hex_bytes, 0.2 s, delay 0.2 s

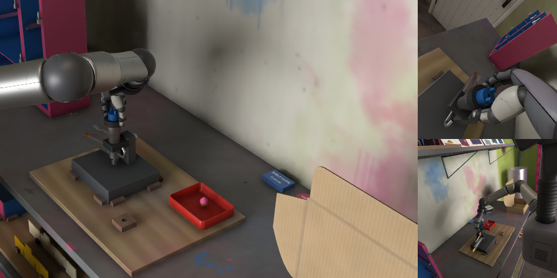R -187 817 1439, 0 100 0, -58 0 82, 36, tips 7 15 104, 20 63 105, 6 63 105, -9 36 47. Base. Camera 1003, 2 51 86, 100 -4 0

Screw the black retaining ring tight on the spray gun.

8008008008008008008197C979280280C8478037FC83A806800800800800800800
